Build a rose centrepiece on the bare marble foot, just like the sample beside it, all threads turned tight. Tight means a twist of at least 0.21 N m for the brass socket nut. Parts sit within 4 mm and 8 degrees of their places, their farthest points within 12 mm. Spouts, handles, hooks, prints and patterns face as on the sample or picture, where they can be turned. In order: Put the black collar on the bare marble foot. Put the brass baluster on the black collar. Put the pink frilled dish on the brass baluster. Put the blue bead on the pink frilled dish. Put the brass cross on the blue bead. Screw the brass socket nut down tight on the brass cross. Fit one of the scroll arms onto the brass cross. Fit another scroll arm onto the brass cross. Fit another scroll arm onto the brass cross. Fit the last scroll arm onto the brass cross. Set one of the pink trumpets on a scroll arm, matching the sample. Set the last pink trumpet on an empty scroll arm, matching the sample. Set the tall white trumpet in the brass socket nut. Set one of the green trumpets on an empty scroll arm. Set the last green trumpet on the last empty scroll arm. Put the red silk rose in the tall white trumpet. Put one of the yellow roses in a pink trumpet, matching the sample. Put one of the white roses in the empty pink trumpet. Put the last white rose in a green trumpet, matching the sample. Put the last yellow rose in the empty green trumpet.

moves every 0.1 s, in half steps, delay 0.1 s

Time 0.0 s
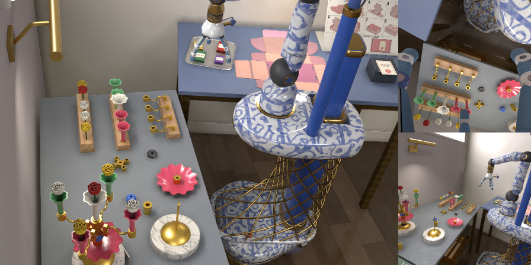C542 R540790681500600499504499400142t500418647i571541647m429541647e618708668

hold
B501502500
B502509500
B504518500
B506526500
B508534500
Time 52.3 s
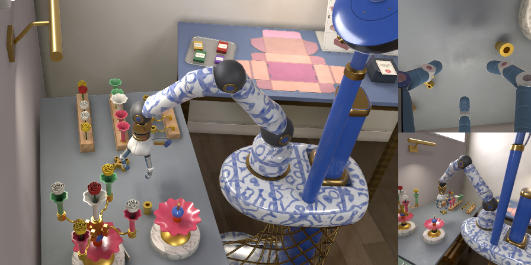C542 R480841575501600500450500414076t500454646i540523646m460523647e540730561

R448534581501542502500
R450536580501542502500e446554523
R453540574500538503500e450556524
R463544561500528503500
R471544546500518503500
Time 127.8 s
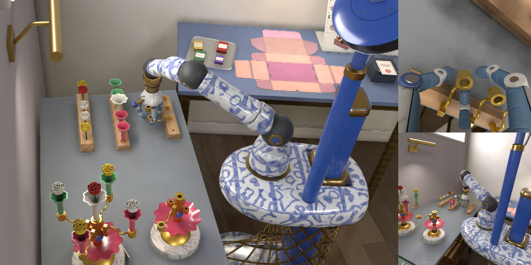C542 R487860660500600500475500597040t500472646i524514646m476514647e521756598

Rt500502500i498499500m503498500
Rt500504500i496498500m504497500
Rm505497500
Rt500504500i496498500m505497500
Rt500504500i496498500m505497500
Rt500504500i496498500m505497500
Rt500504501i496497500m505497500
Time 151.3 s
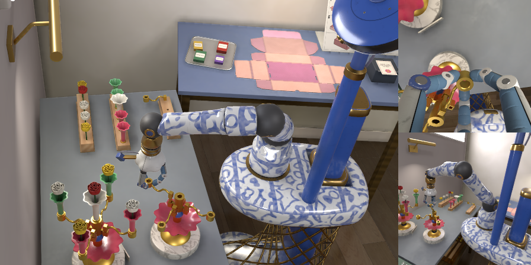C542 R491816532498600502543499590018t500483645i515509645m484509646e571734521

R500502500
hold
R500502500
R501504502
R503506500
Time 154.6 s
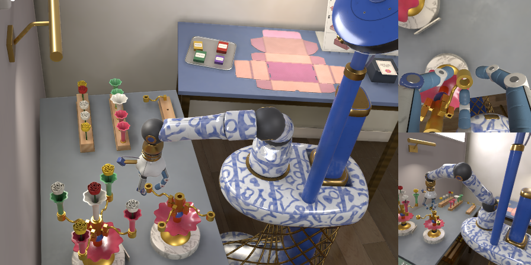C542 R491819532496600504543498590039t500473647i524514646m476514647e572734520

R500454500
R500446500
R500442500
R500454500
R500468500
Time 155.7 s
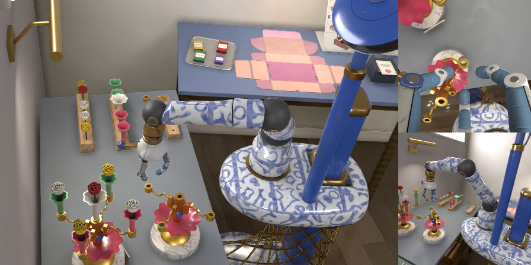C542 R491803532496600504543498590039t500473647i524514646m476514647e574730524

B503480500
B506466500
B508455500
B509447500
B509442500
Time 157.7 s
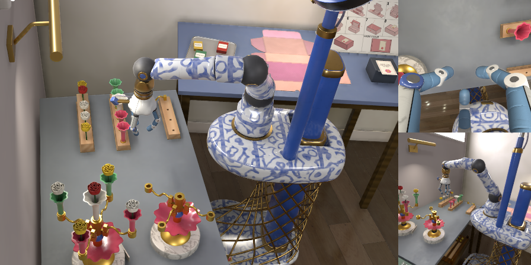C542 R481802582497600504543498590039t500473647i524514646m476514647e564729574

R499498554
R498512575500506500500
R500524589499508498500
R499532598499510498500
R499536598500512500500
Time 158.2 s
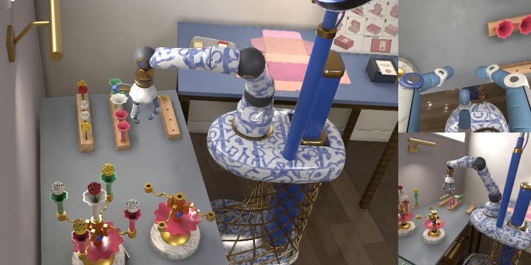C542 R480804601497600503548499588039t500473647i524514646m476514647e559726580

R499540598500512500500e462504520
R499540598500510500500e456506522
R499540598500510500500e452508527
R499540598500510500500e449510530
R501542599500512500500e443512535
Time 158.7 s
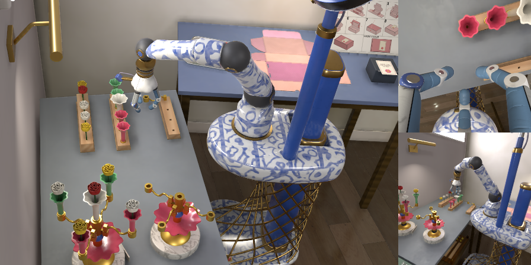C542 R480817631498600502557499582039t500473647i524514646m476514647e546728588

R499542598500512500500e442516539
R499542598500510500500e441520545
R500540595498510501500e441522548
R499540598498512501500
R499540598500512500500
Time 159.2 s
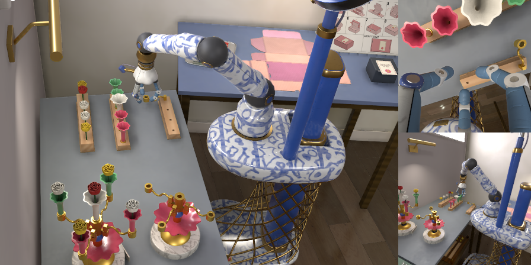C542 R480827655499600501565500576039t500473647i524514646m476514647e529734601

R501542597500510500500
R500542595500510500500
R500546592500510500500
R500550587500510500500
R499552572500508500500e463548555
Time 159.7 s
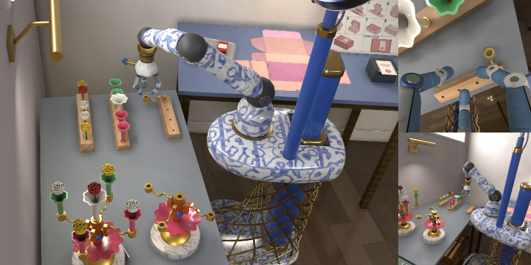C542 R479840681500600500572500569039t500473647i524514646m476514647e515744619

R499550554e471544543
R499542533501502502500
R499530514
R501516504
hold
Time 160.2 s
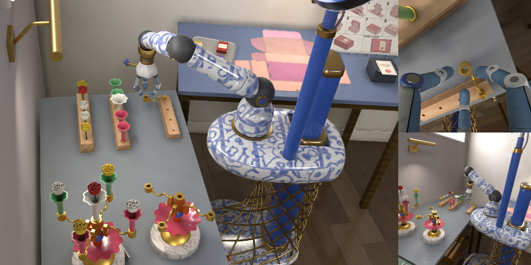C542 R479851692500600500575500567039t500473647i524514646m476514647e510752626

R502500499
hold
hold
hold
R500508500
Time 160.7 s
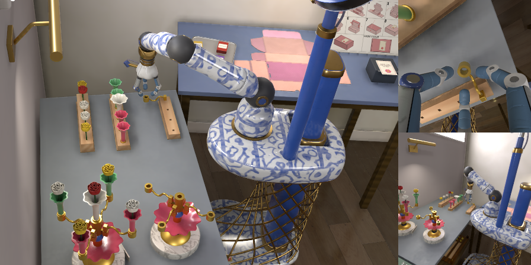C542 R479851692500600500575500567039t500473647i524514646m476514647e510751626

R499520498
R499530498
R500534500
R500528500
R502522499
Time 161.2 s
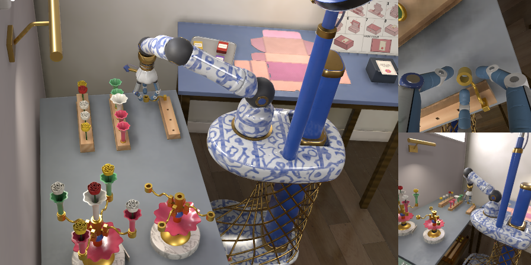C542 R479859692500600500575500567039t500473647i524514646m476514647e508755627

R503512500
hold
R500500500
Rt500503500i498499500m503499500
Rt500505500i496498500m504498500
Rt500505500m504497500
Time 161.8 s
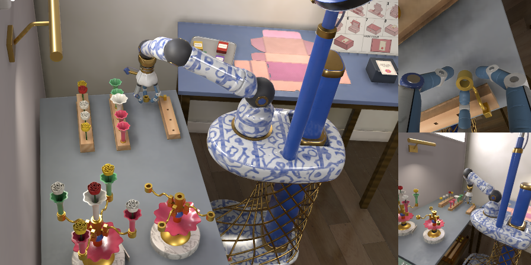C542 R479861692500600500575500567036t500475647i523513646m478513647e508756628

Rt500505500i496498500m504497500
Rt500505500i496498500m504497500
Rt500505500i496498500m505498500
Rt500505500i496498500m505498500
Rt500500499i496498500m505498500
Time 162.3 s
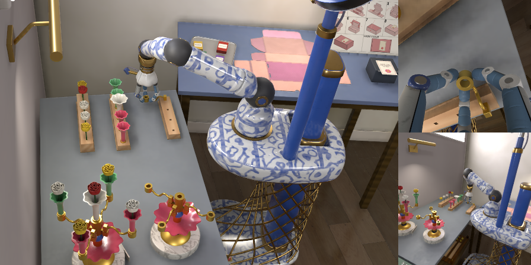C542 R479860692500600500575500567022t500482647i517510647m483510647e508756628

Rt500499499i499499500m501500499
Rt500508497i492495496m509495495
Rt500516494i484491491m517490490
Rt500520491i478487486m523486486
R500498500m523487486
R501494502500498497500
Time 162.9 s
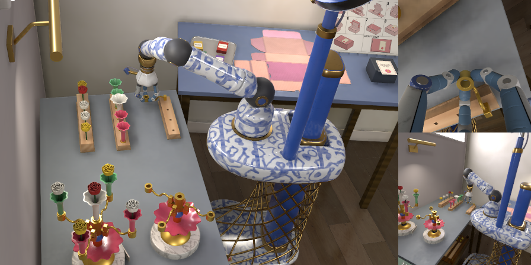C542 R479860692500600500575500567019t500484646i515509646m485509646e508756628

R504492502500498494500
R504494502502500496500
hold
hold
hold
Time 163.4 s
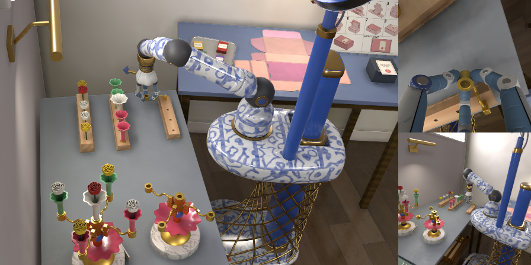C542 R480859692502600501574498567019t500484646i515509646m485509646e508756627

R502486499
R502470499
R502460499t500515493i483490490m520488488
R502454499t500512494i486492492m516490490
R505454493500496500500e511478485
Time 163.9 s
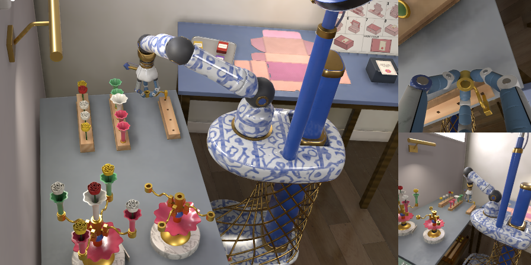C542 R480851692502600501574498567019t500484646i515510646m485510647e510751626

R508458485499492498500
R512462477499488498500t500514493i483491491m519488489
R515464469500482500500t500516492i481489489m521487487
R522464458500470500500t500517491i479488487m523486485
R526466447500458497500
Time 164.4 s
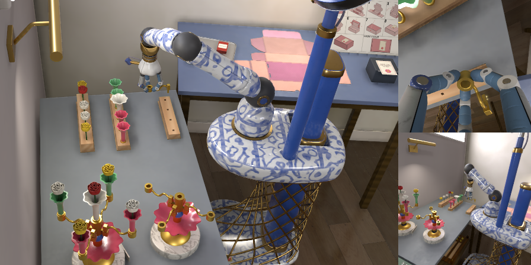C542 R484841684502600501562498578019t500484646i515510646m485510646e517742619

R530468440500448497500
R534472435500440500500
R535474430499436498500
R537478429499434498500e565452471
R535480430499436498500
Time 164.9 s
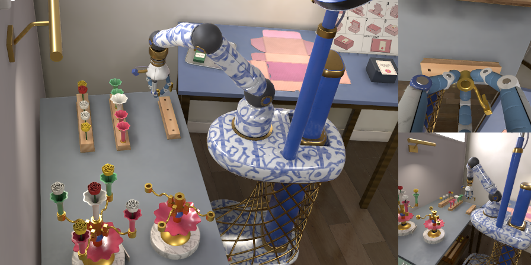C542 R493834666501600502511498599019t500484646i515510646m485510646e533727610

R536482428500436497500
R536484428500436497500
R536484428499436498500
R536484428499436498500
R533484427499436498500
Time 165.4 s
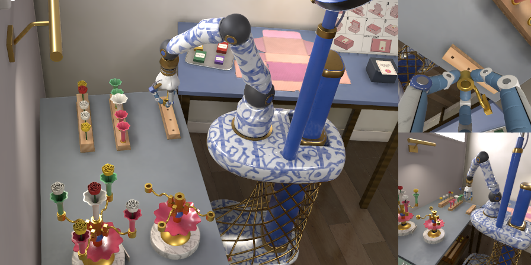C542 R503829646500600503451498587019t500484646i515510646m485510646e555715609

R530484427499436498500i479489488
R530484427499436498500
R529484426499436498500
R529484426499438498500
R526486425499438498500
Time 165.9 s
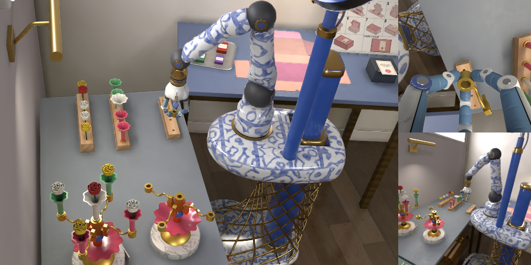C542 R512825626499600502410498543019t500484646i515510646m485510646e573708621

R524484424500436500500
R523484422500436500500
R523484422499436498500
R520484422499436498500
R519484423499436498500
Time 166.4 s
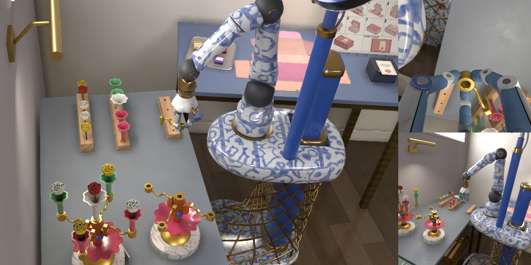C542 R518821605498600502402498483019t500484646i515510646m485510646e577708629

R519486423499436498500
R518486422499436498500
R515484422499436498500
R512484422499436498500
R513486420497436500500
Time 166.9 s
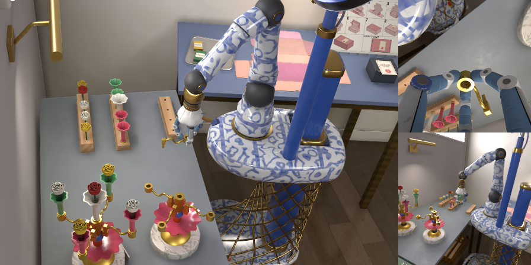C542 R522817583499600501430499429019t500484646i515510646m485510646e577708622

R513486420497436500500
R512486422499436498500e504506449
R511486420499436498500e507508444
R513488413499438498500
R513488410497444500500
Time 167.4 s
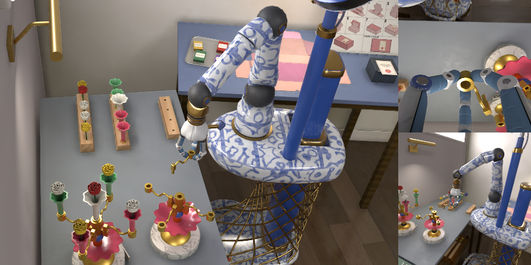C542 R526813561500600499483499401019t500484646i515510646m485510646e578710608

R512492416497460500500t500517491i480490489
R513496429497476500500
R508506454498490501500
R503512479
hold
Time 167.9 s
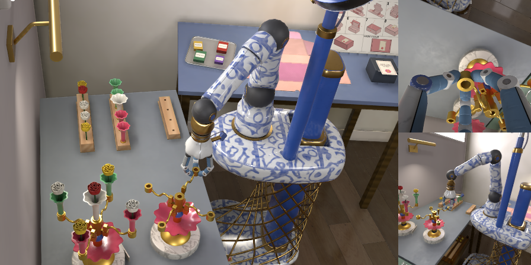C542 R529814545500600499505499400019t500484646i515510646m485510646e579713597

R500500500499500498500
hold
hold
R500506503
R500510503502502499500
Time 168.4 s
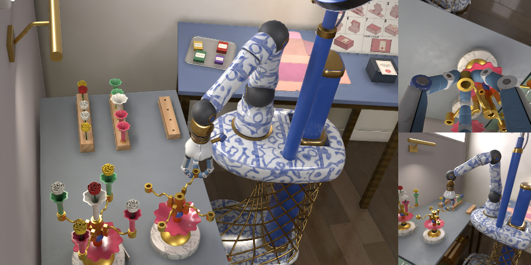C542 R529815545501600499504499400019t500484646i515510646m485510646e579713597

R498508501
R498506501
R500504503
R500504500
hold
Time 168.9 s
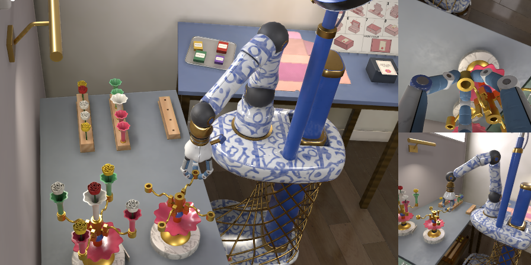C542 R528817545501600499504499400019t500484646i515510646m485510646e578714595

R502502499
R500502500
R498502501
R500502500
R502502499
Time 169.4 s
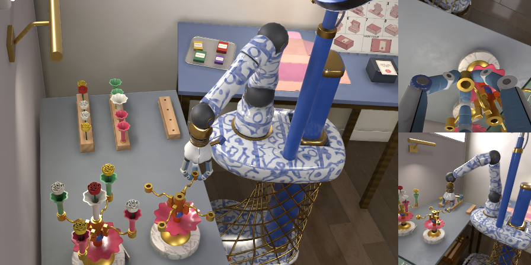C542 R528817545501600499504499400019t500484646i515510646m485510646e578714595

R500504500
R500504500
R500502500
hold
hold
R500506500
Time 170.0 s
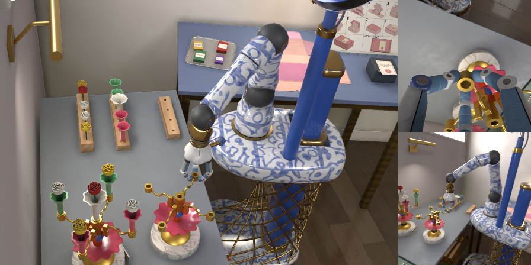C542 R528818545501600499504499400019t500484646i515510646m485510646e578714594

R500514500
R498514501
R500512503
hold
hold
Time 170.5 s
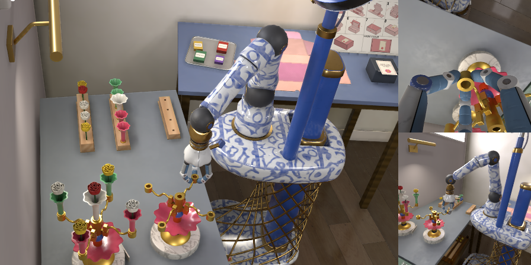C542 R528822545501600499504499400019t500484646i515510646m485510646e578715593

hold
R500500500t500509496i489495495m513492493
Rt500499500i499500500m501500500
Ri501500500m499500500
Rt500498500i501501500m499501500
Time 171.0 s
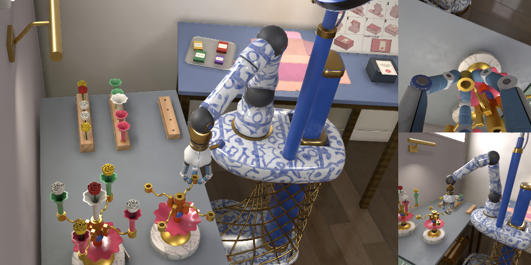C542 R528822545501600499504499400021t500483646i516511646m484511647e578715593

Ri501501499m499501499
Rt500498499i502501499m498501499
Rt500491500i508504500m493504500
Ri507503500m493503500
Rt500493501i505502501m495502500
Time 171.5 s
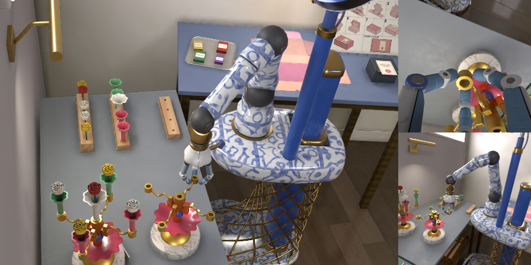C542 R528822545501600499504499400035t500475646i522514646m478514647e578715593

hold
hold
hold
R500484500
R498470501t500497500i503501500m497501500
R495462507t500491500i507503500m492504500
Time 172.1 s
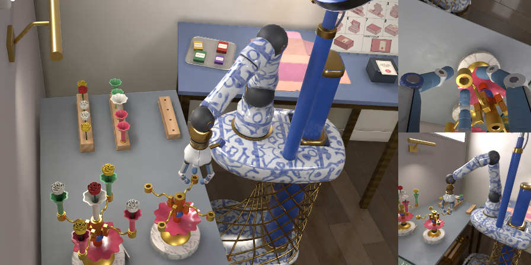C542 R528818545501600499504499400040t500472647i524515647m476515646e578714595

R490460513t500489500i509504500m491505500
R479470528501502502500t500492500i507504500
R468482543500506503500m496502500
R451496560500512503500
R442504573498518504500e491496518
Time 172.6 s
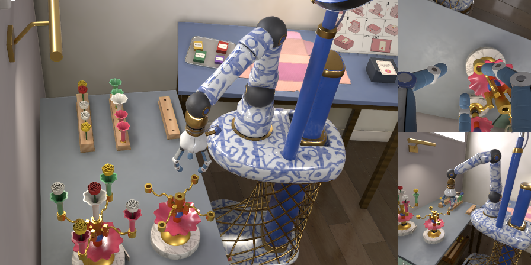C542 R521812554499600499499499400060t500462647i533519647m467519647e576712602

R437512580498520504500e490496513
R437516583497522505500e484498509
R434518583497522505500
R435520584498522504500
R435520581498520504500
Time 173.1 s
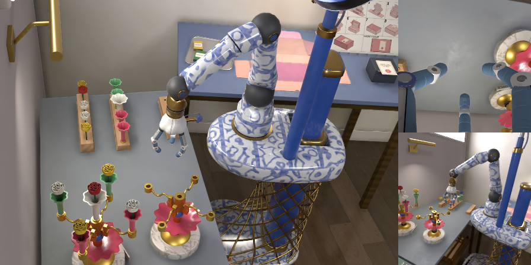C542 R503816577495600496479495402060t500462647i533519647m467519647e571711604

R435520581498520507500
R437520583498522507500
R437520583497522505500
R434520583497522505500
R435518581497522505500e447522493
